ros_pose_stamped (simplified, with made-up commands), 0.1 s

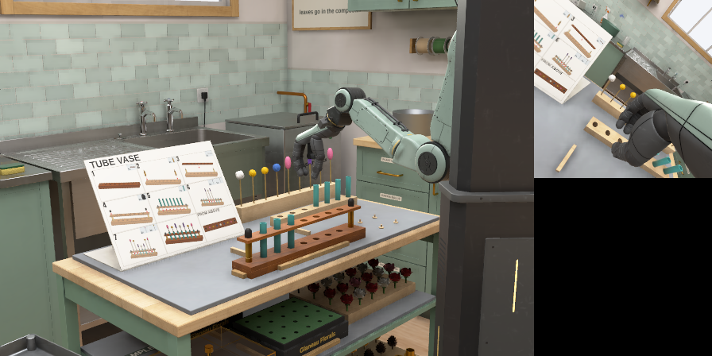R 511 362 186, 5 5 -100, 73 68 7, 26, tips 19 33 148, 31 79 150, 8 79 150, -13 48 80. Base. Camera -1382 484 592, 98 0 -22, 0 -100 -1
pose: {position: {x: 0.5108, y: 0.3618, z: 0.1860}, orientation: {x: 0.396, y: 0.917, z: 0.032, w: 0.016}}
gripper: {position: 0.0263}
thumb: {thumb_x: 0.0195, thumb_y: 0.0334, thumb_z: 0.1485}
index: {index_x: 0.0306, index_y: 0.0786, index_z: 0.1497}
middle: {middle_x: 0.0082, middle_y: 0.0789, middle_z: 0.1499}
ring: {ring_x: -0.0133, ring_y: 0.0480, ring_z: 0.0797}
base: {forward: 0.0000, left: 0.0000, turn_left: 0.000}

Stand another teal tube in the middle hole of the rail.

pose: {position: {x: 0.5640, y: 0.3508, z: 0.1849}, orientation: {x: 0.408, y: 0.912, z: 0.033, w: 0.020}}
gripper: {position: 0.0266}
thumb: {thumb_x: 0.0196, thumb_y: 0.0332, thumb_z: 0.1485}
index: {index_x: 0.0306, index_y: 0.0787, index_z: 0.1497}
